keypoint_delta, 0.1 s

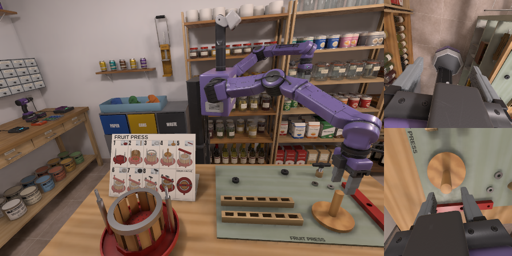R 486 461 489, 0 100 0, 2 0 100, 50. L 708 257 1207, 0 100 0, -13 0 -99, 94. Base. Camera 625, -3 40 92, 100 7 0

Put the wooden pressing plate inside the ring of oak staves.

R496520497 L500500500 B500500500
